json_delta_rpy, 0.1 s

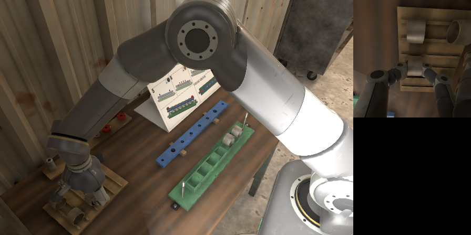R 619 156 42, 0 0 -100, 99 -14 0, 0, tips 0 -10 175, 30 112 168, 0 7 176, -30 116 164. Base. Camera 217 410 816, 32 -62 -72, -88 -47 2

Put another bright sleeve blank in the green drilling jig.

{"arm": {"position": {"x": -2.9, "y": -3.1, "z": 9.7}, "rotation": {"roll": 0.0, "pitch": 0.0, "yaw": 0.5}, "index": {"index_x": 0.0, "index_y": -2.8, "index_z": 1.7}, "ring": {"ring_x": 0.0, "ring_y": -2.0, "ring_z": 1.0}}}
